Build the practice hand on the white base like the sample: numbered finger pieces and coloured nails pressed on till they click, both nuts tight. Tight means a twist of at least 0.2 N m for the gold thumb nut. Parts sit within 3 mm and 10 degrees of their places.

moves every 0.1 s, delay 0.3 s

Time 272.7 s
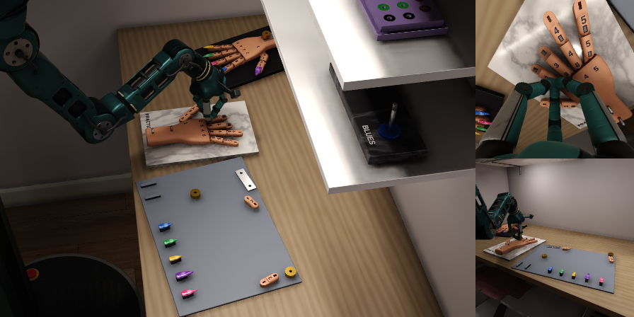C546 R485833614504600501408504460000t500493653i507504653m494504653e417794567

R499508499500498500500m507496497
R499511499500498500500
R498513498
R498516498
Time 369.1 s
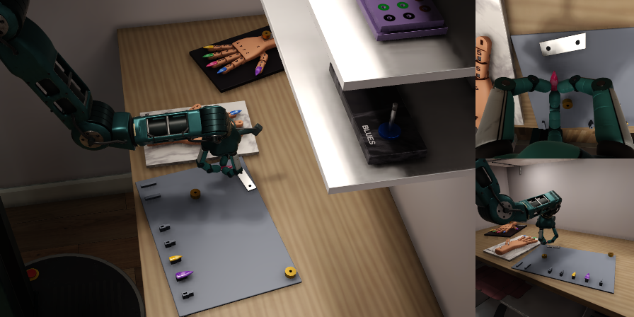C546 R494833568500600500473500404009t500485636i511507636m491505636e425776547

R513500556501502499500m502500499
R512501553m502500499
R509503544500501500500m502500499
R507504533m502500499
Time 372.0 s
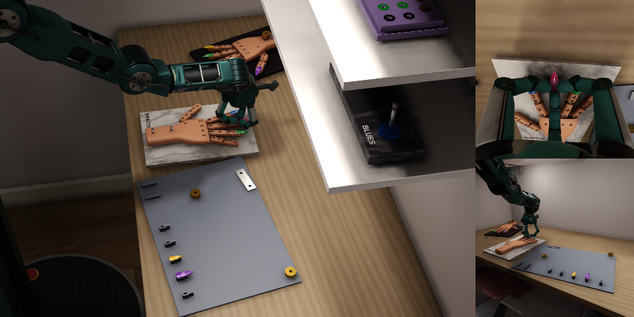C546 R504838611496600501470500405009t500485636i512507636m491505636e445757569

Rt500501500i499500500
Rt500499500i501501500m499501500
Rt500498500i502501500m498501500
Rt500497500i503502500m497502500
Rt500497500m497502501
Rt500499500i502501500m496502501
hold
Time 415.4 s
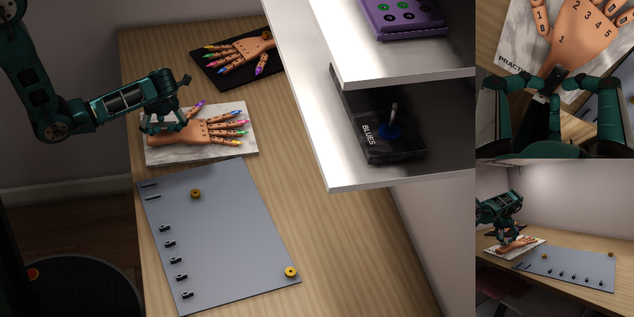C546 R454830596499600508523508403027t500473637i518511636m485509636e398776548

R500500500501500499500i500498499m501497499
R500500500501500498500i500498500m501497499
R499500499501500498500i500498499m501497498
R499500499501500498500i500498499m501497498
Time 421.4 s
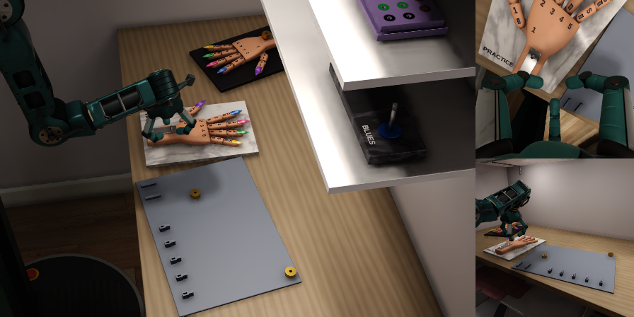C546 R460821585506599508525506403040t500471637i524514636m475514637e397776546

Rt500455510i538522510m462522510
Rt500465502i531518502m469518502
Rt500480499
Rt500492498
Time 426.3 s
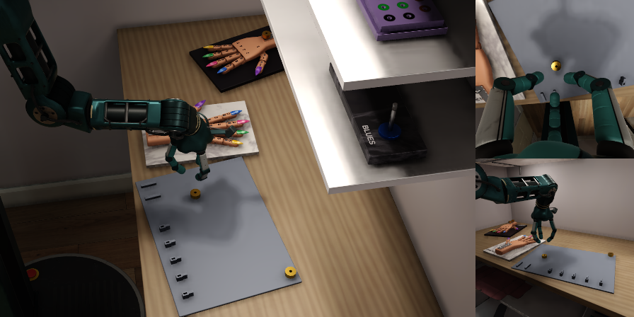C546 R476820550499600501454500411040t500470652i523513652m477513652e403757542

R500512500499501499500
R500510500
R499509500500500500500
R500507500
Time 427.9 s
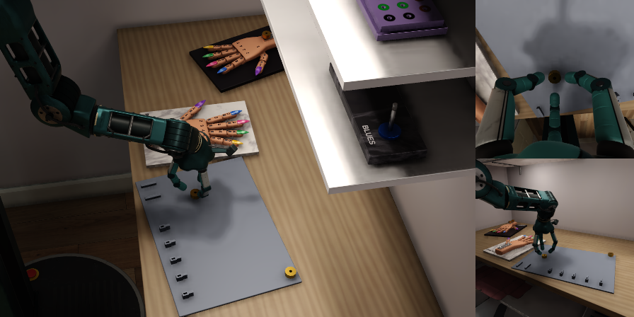C546 R477833549500600500452500412040t500472652i524514653m476514653e406756541

R500511500500501500500
R500509500
R500507500
hold
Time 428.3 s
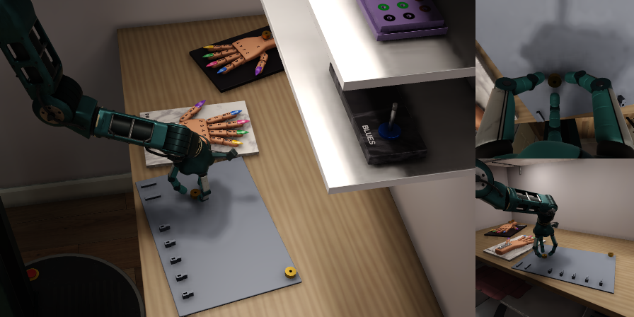C546 R477837549499600500450500413040t500472652i524514653m476514653e407756541

R500501500
hold
Rt500505500i495497500m505497500
hold
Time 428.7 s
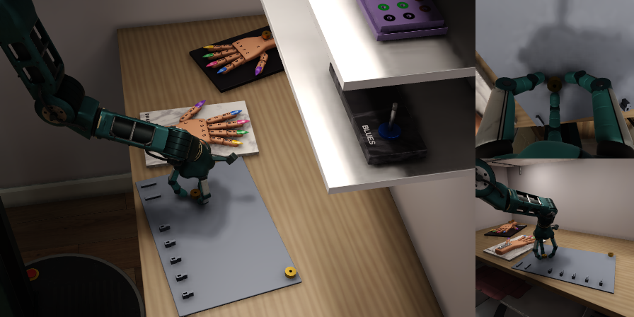C546 R477839549500600500450500413040t500472652i524514653m476514653e408756541

Rt500505500i495497500m505497500
Rt500505500i495497500m505497500
Rt500505500i495497500m505497500
Rt500505500i495497500m505497500
Rt500501500i495497500
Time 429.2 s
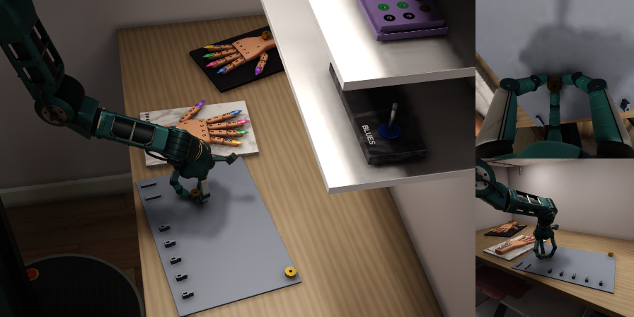C546 R477839549500600500450500413029t500477652i519511653m481511653e408756541

Rt500502499i496498498m504498498
Rt500506497i492496495m508495495
hold
Ri493496496
hold
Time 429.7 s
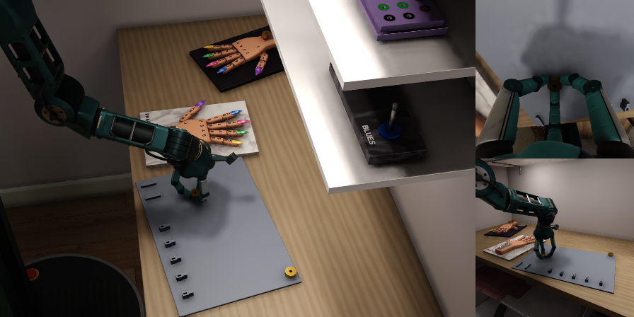C546 R477839549500600500450500413022t500480653i516509653m484509653e408756541

R500497500
R500493500
R500488500
R500484500
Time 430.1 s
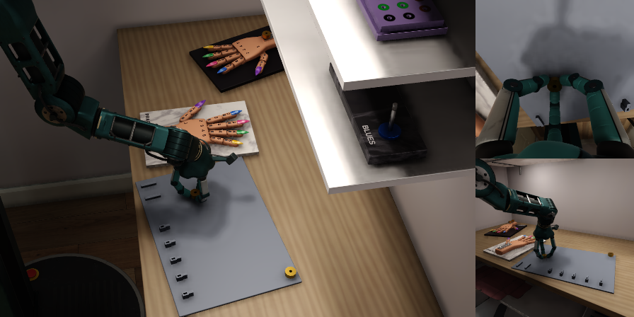C546 R477839549500600500450500413021t500481652i516509652m484509652e408756541

R500486500
R500493500
hold
hold
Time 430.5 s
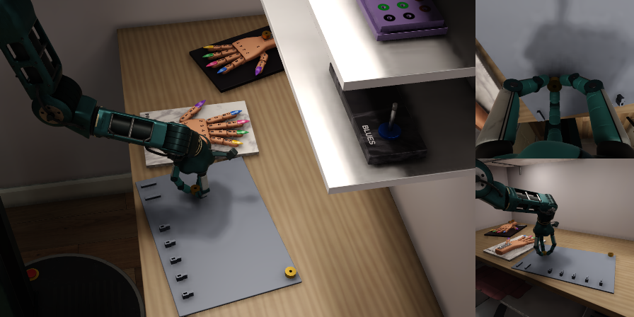C546 R477834549500600500450500413021t500481652i516509652m484509652e406756541

R500487501500495500500
R499475504500488499500
R497477507500478500500
R496486509500470500500
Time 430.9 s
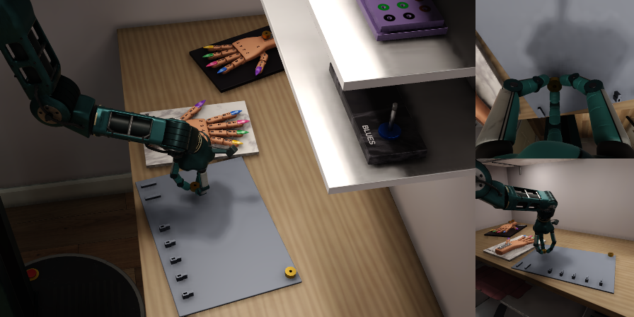C546 R477832549499600500451500413021t500481652i516509652m484509652e405756541

R497493511500465500500
R497498512500464501500
R497500511500464501500
R496500511501464501500
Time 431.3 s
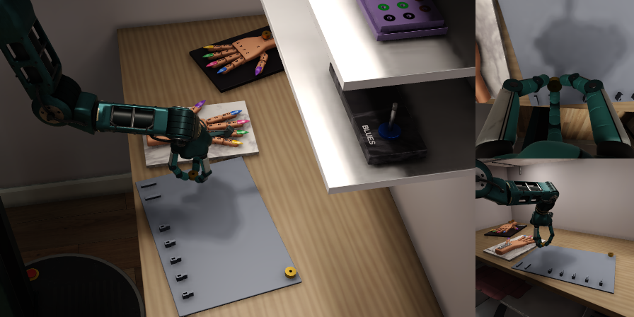C546 R475824552501600500485500401021t500481652i516509652m484509652e409755542

R496500511501464500500
R496500511500464500500
R496500511500464499500
R497499511500465497500
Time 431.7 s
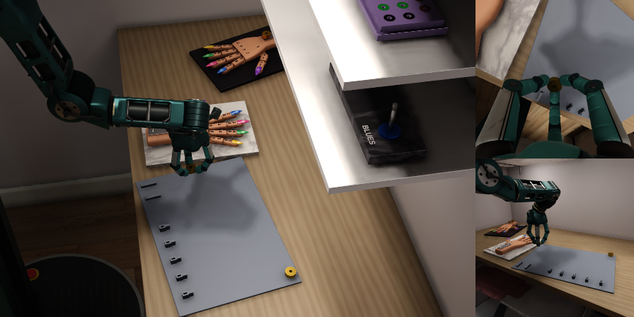C546 R474824557500600500533500406021t500481652i516509652m484509652e415753542

R496500510500467491500
R495500510501468486500
R493500510500468485500
R494499510498467487500
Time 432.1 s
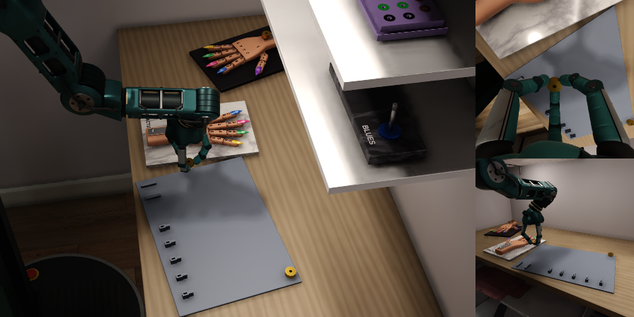C546 R473823562504600501581497441021t500481652i516509652m484509652e419752546

R496500510496466489500
R497501511495465492500
R497500511493465494500
R496500511492466496500
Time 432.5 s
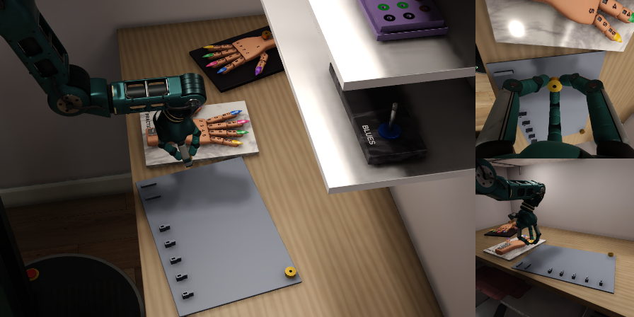C546 R471823566521598506596480480021t500481652i516509652m484509652e411755548

R496500511491466498500
R496500511491465500500
R497499512491465503500
R497499512490466505500
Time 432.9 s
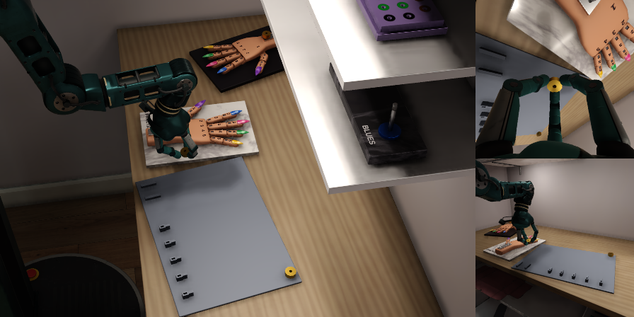C546 R470824571527596509590472533021t500481652i516509652m484509652e408755550

R498500511490467509500i494496497m507495497
R498500511491468512500
R498499511492468511500
R497500511494467508500
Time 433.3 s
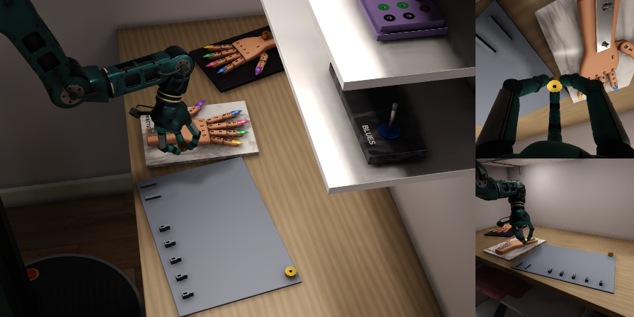C546 R468823576519598508561482577021t500481652i516509652m484509652e410754555

R496500511497465504500
R496500511499464501500
R495500510500464500500
R495500511500464500500i494496497m507495497
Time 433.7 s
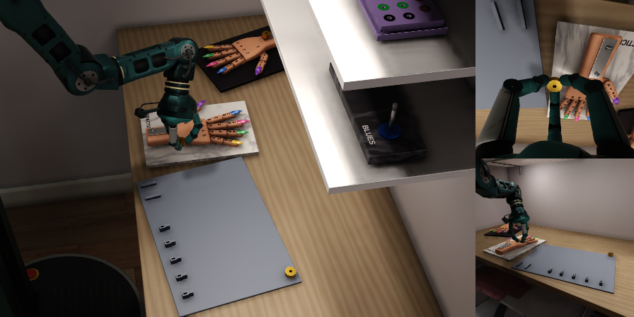C546 R467824581500600500511500599021t500481652i516509652m484509653e414752562

R496500511500464500500i494496497m507495496
R496500511500464500500i494496497m507495496
R496500511500464500500i494496497m507495496
R496500511501464500500i494496497m506495497
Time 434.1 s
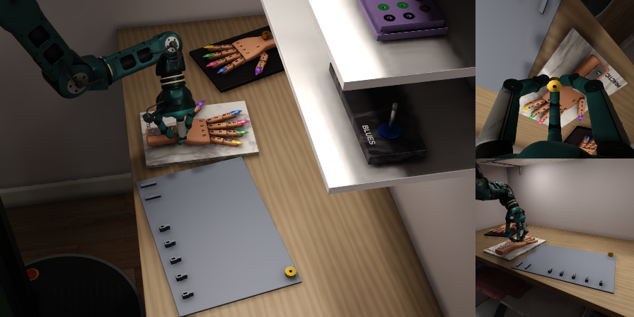C546 R465824585500600499464500593021t500481652i516509652m484509653e408754561

R496499510501464500500i494496497m506495497
R496499511500464500500i494496497m506495497
R496500511500464500500i494496497m506495497
R496501511501465500500i494495497m506495497
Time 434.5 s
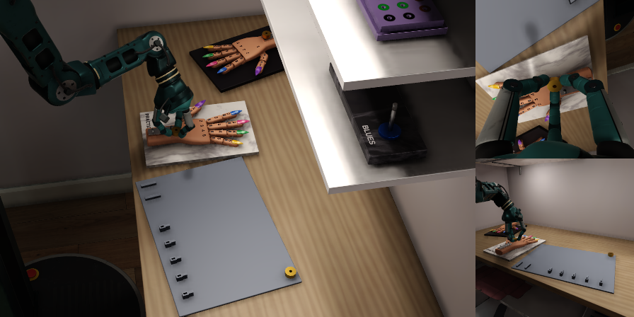C546 R463824590500600499417500555021t500481652i516509652m484509652e400756555

R496500510501465500500m506495497
R496499510500465500500m506495497
R497500509500469500500m506495497
R497501507500475500500m506495497
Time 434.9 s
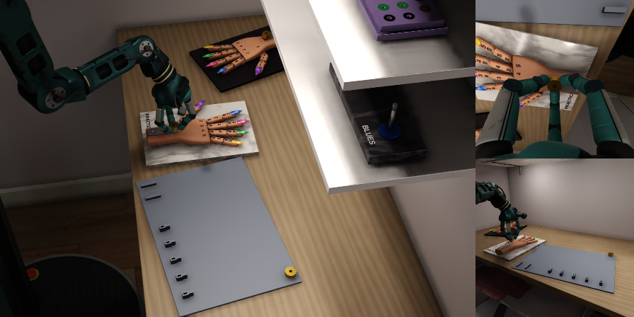C546 R461824595500600500400500504021t500481652i516509652m484509652e396757551

R498503504501483500500i494495497m506495497
R499505503501490500500i494495497m506495497
Ri494495497m506494497
R500501500500499500500i494495497m506494497
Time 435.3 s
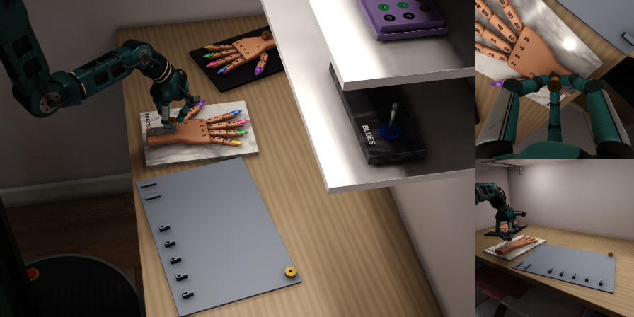C546 R460824599500600499407500462021t500481652i516509652m484509652e394758550

Ri494495497m506494497
Rm506494497
Rm506494497
Rm506494497
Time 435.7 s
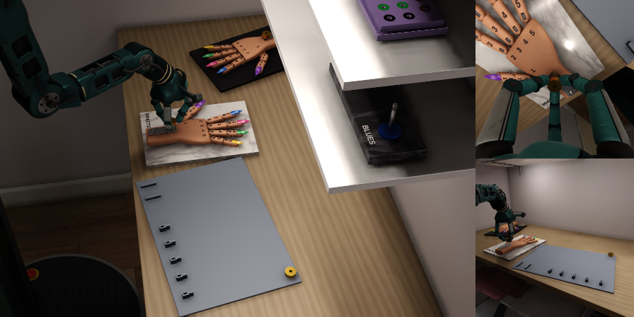C546 R460825600500600500410500457021t500481652i516509652m484509653e394758550

Rm506494497
Ri494495497m506494496
Ri494496497m506494496
R500500500500500499500m506494497
R500500500501499498500i494496497m506494497
R499500500501499498500t500506497i494495497m506494497
R498500500500500498500i494496497m506494497
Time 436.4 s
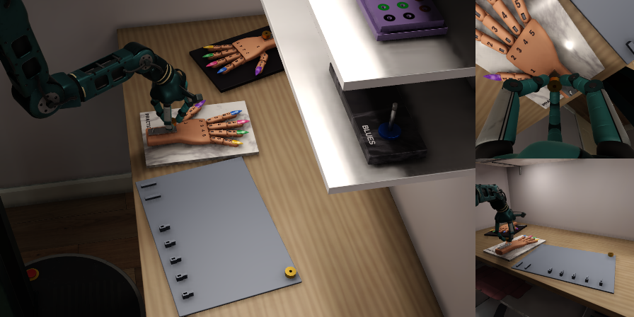C546 R460825600501600500410501457021t500481652i516509652m484509652e394758549

R499501500i494496497m506494497
R500503500i494496497m506494497
R500505500i494496497m507494497
R500506500i494496497m507494497
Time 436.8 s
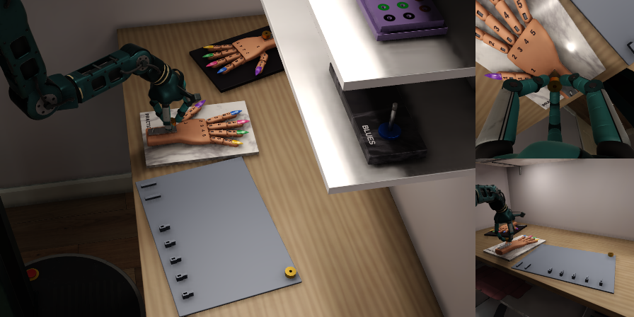C546 R460825600504600500410503456021t500481652i516509652m484509653e393758548

R500505500i494496497m507494497
R500504500i494496497m507494496
Ri494496497m507494496
Rt500506498i494496497m506494497
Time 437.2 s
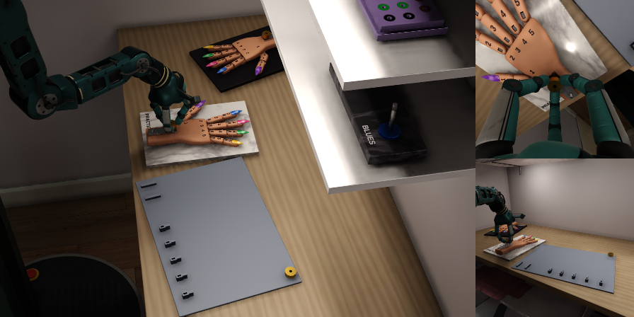C546 R460828600503600501410503456021t500481652i516509652m484509653e393758549

Ri494495497m506495497
Ri494495497m506495497
R500500500500503500500t500507497i492494496m508493496
R500501500500518501500t500510495i488492493m512491493
R501501500500535503500t500511495i487491493m513491493
R501500500500545503500i487492493m513490493
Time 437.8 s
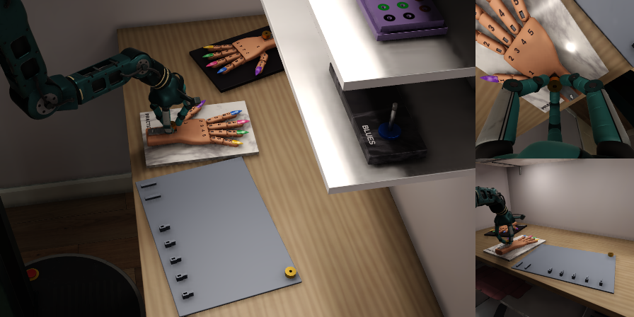C546 R460828600503600501410503457021t500481652i516509652m484509653e393758549

R501500500500551501500i488492494m513490493
R500500501500554500500i488492494m513490493
R500500501500555500500i488492494m513490493
R501500501500555500500i487492493m513490492
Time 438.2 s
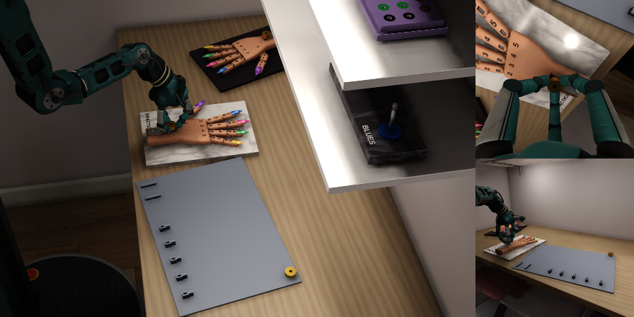C546 R460828600500600500400500499020t500482652i515509652m484509652e397757553

R501500501500554500500i487492493m513490492
R501500501500555500500i487492493m513490492
R501500501500555501500i487492493m513491493
R501500501500554501500i487492493m513491493
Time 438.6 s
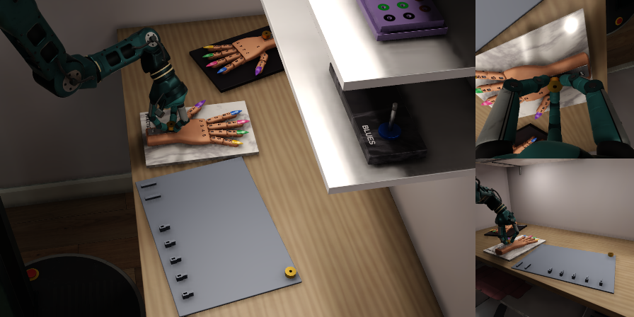C546 R460828600501600500439500579020t500482652i516509652m484509652e408752567

R501500500501555501500i487492493m513491493
R501500500501555500500i487492493m513491493
R501500500501555500500i487492493m513491493
R501500500501555501500i487492493m513491493
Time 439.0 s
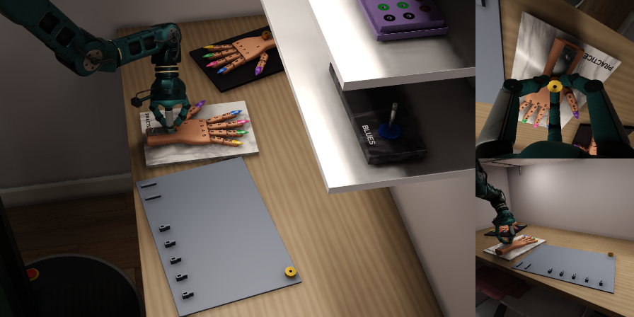C546 R460828600501600499515501599020t500482652i516509652m484509652e420745575

R501500500501556501500i487492493m513491493
R501500500501556500500i487492493m513491493
R501500500501555500500i487492493m513491493
R501500500502556500500i487492493m513491493
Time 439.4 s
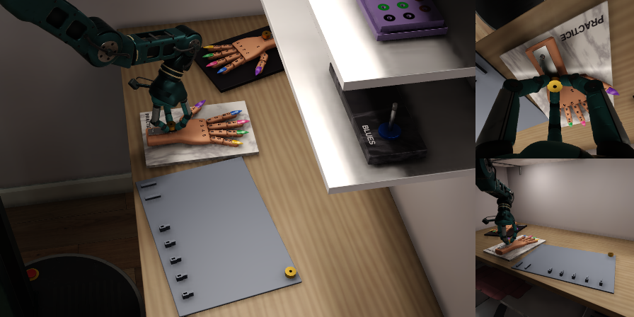C546 R459828600500600499583500556020t500482652i516509652m484509652e427742573

R501500500502556500500i487492493m513491493
R501500500502556499500i487492493m513491493
R501500500501555499500i487492493m513491493
R501500500501555499500i487492493m513491493
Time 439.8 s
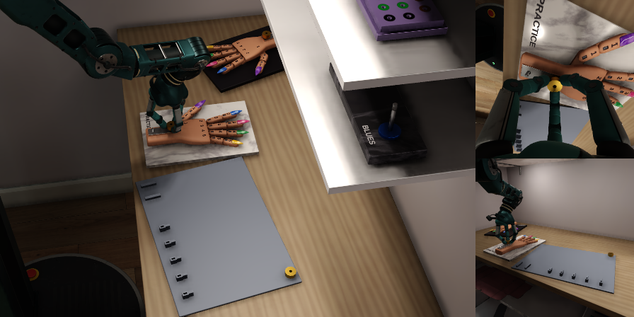C546 R460828600500600499597500477020t500482652i516509652m485509652e423748564

R501500499502555499500i487492493m513491493
R501499499502556499500i487492493m513491492
R501500499501556499500i487492493m513491492
R500499500501543499500m513491492
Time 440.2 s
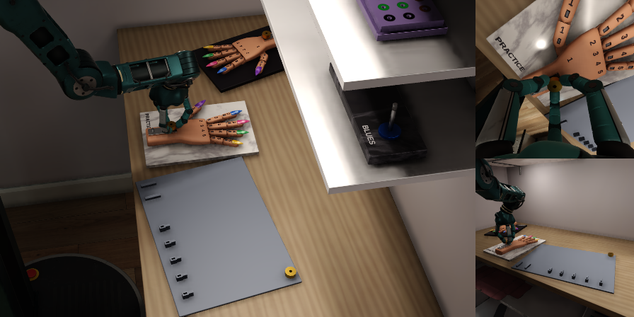C546 R460828600500600499551499414020t500481652i515509652m484509652e410754555

R500499500502522499500m513491493
Rm513491493
Ri487492493m513491493
Rm513491492
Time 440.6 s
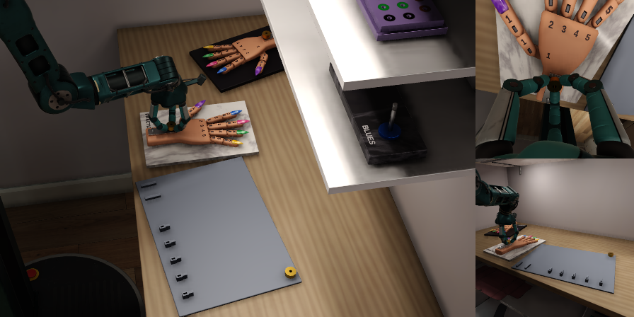C546 R460828600499600500484499401020t500481652i515509652m485509652e401757551

Rt500505498i494496497m507495497
R501499500500499499500t500499500i499500500m501500500
R501500500500486500500i501500500m499500500
R500500500500465500500t500499500i501501500m499501500
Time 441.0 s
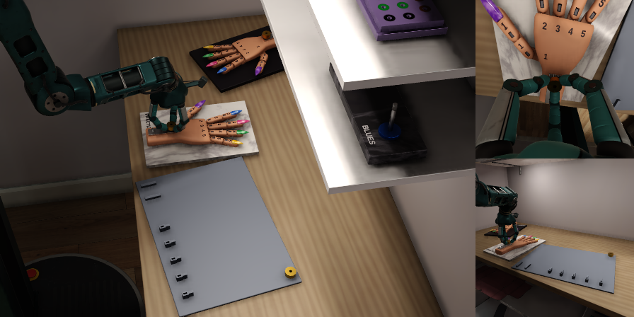C546 R460828600499600501482500402020t500481652i515509652m484509652e400757551

R501500500500451500500t500498500i502501500m498501500
R501500500500446500500t500497500i502501500
R501500501500446500500t500497500i503502500m497502500
R500500501500446500500i503502500
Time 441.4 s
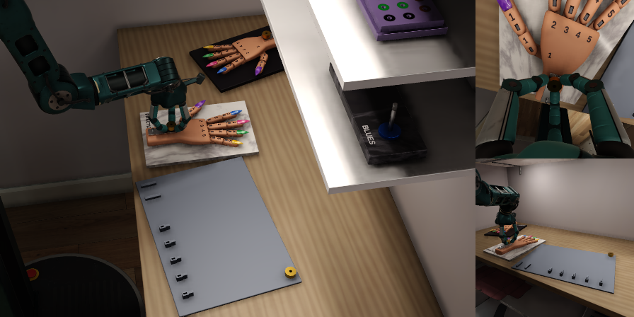C546 R459828600500600500507500400024t500479652i517510653m483510653e404756552

R500499501500446501500t500499500m497502500
R500499500499446501500t500499500i502501500
R500499500500446500500
R500500501500446500500
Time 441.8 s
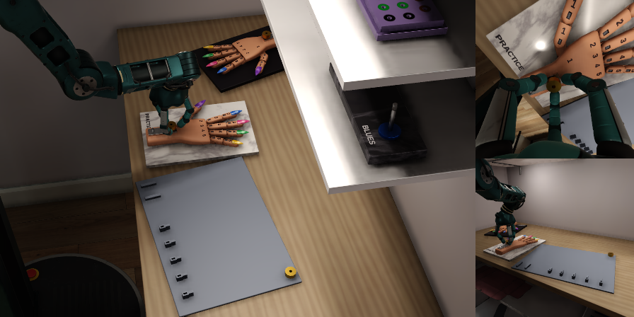C546 R460829600500600500583500445031t500476652i520512653m480512653e420749561

R500500501500446500500
R500499501500446500500
R500499500499446500500
R500500500499446500500
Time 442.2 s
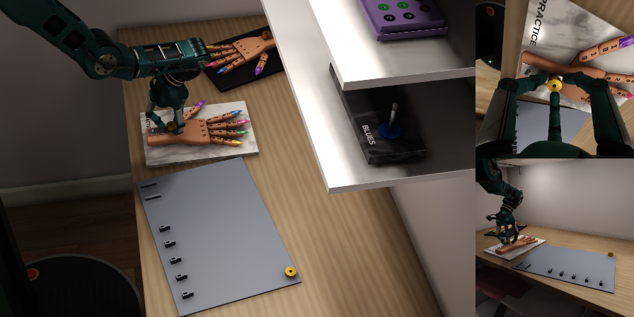C546 R460828600500600500597500523033t500475652i521512653m478513653e427743571

R500500501500446500500
R499500500500446500500
R499500500500446500500
R499500500500446500500
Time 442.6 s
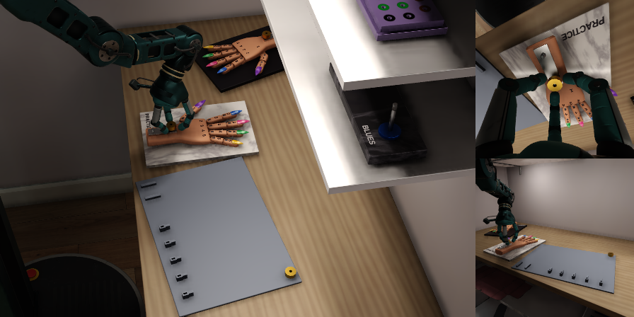C546 R460828600500600500559500581033t500475652i521512653m478513653e425743575

R499500500500446499500
R499500499500446499500
R500500499500446500500
R500501499500446500500
